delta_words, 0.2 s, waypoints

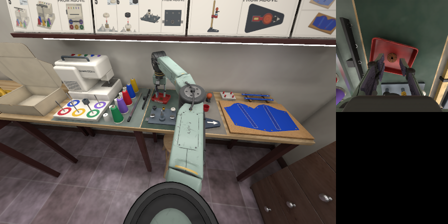R -51 465 668, 0 100 0, 99 0 -14, 39. Camera 513, 0 69 72, 100 0 0

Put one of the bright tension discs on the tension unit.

R left 2 up 19 near 10 cw 1
